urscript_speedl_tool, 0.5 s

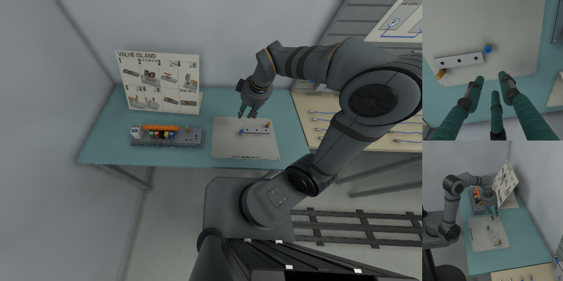R 157 514 436, -2 98 22, -85 10 -52, 34. Base. Camera 646, 0 87 49, 100 0 0

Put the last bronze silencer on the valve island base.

speedl(in_tool([0.132, -0.200, 0.073, -0.23, 0.24, -1.22]), a=5)
rq_move(188)
set_base([0.000, 0.000, 0.000])
